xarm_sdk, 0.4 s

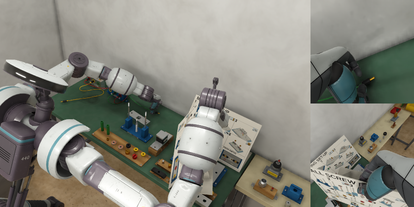R 517 -585 1284, 27 61 -75, 38 -78 -50, 0, tips 21 49 153, 29 65 153, 5 67 154. L 895 -87 818, 0 -1 -100, -98 -20 0, 13, tips 24 -35 133, 26 -82 135, 9 -54 93. Base. Camera -432 -896 2150, 66 40 -63, 56 -83 6
right.set_servo_cartesian([516.5, -585.0, 1284.2, -146.5, -26.0, 9.9])
right.set_gripper_position(0)
right.move_thumb(20.8, 49.1, 152.7)
right.move_index(29.2, 65.3, 153.1)
right.move_middle(5.1, 66.5, 154.0)
left.set_servo_cartesian([895.0, -87.4, 818.0, 180.0, -0.4, -78.6])
left.set_gripper_position(91)
left.move_thumb(24.2, -34.8, 133.3)
left.move_index(25.7, -81.7, 135.4)
left.move_middle(8.6, -54.1, 92.8)
base.move(0.0, 0.0, 0.0)

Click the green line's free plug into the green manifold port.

right.set_servo_cartesian([516.4, -584.6, 1285.6, -146.4, -26.0, 9.9])
right.move_thumb(25.1, 91.1, 129.7)
right.move_index(28.8, 39.2, 139.1)
right.move_middle(6.8, 51.7, 146.1)
left.set_servo_cartesian([895.8, -88.2, 797.0, 180.2, -0.5, -78.5])
left.move_thumb(24.1, -34.3, 133.3)
left.move_index(25.6, -81.6, 135.4)
left.move_middle(8.7, -53.8, 92.7)
base.move(0.0, 0.1, 0.0)
